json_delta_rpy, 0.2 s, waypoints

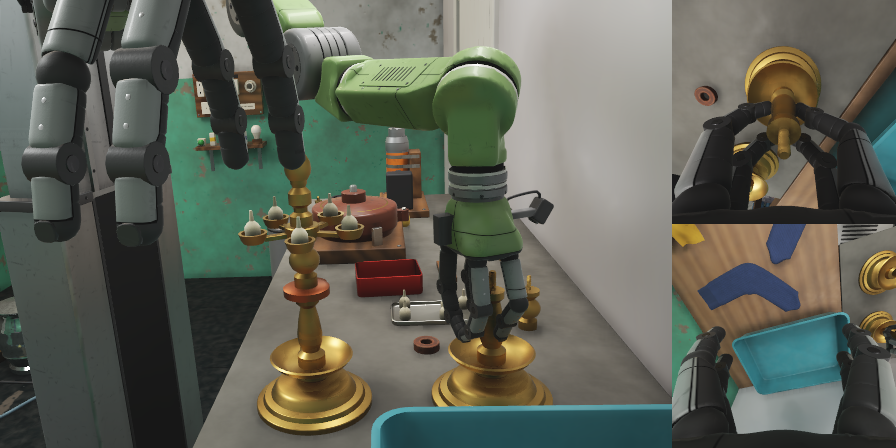R 385 -512 342, 0 0 -100, 0 100 0, 126, tips 18 -74 147, 18 74 147, -18 74 147, -18 -74 147. L 486 -138 94, 1 -1 -100, 58 -81 1, 20, tips 17 17 145, 18 -19 145, -18 -4 145, -18 4 144. Base. Camera 540 -766 391, -31 91 -27, 95 31 -6

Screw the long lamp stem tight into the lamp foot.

{"right": {"position": {"x": 0.2, "y": -0.5, "z": -0.3}, "rotation": {"roll": 0.2, "pitch": 0.1, "yaw": 0.0}}, "left": {"position": {"x": -2.5, "y": 1.3, "z": -6.0}, "rotation": {"roll": 0.2, "pitch": 0.7, "yaw": -2.0}, "grip": 0.04, "thumb": {"thumb_x": 0.3, "thumb_y": -41.9, "thumb_z": -29.0}, "index": {"index_x": 0.0, "index_y": 55.4, "index_z": -48.7}, "middle": {"middle_x": 0.0, "middle_y": 49.8, "middle_z": -55.8}, "ring": {"ring_x": 0.0, "ring_y": -49.8, "ring_z": -55.7}}, "base": {"forward": -0.4, "left": 0.3, "turn_left": 0.0}}
